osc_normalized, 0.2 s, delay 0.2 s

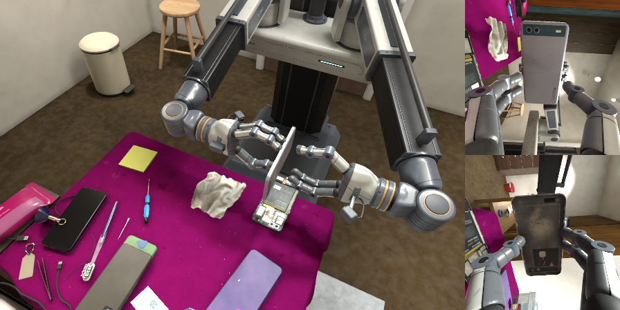R 661 111 153, 0 100 1, 1 -1 100, 56, tips 0 -37 146, 12 36 147, -12 36 147. L 663 169 152, -1 -100 -1, 0 -1 100, 64, tips 0 41 145, 12 -39 147, -12 -40 147. Camera 1089 215 629, -60 -28 -75, -44 90 2

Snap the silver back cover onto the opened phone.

[0.000, 0.000, 0.000, 0.000, 0.000, 0.000, 0.35, 0.000, 0.000, 0.000, 0.000, 0.000, 0.000, 0.000, 0.000, 0.000, -0.001, -0.042, -0.001, 0.000, 0.000, 0.000, -0.01, 0.000, 0.000, 0.000, 0.000, 0.000, 0.000, 0.000, 0.000, 0.000]
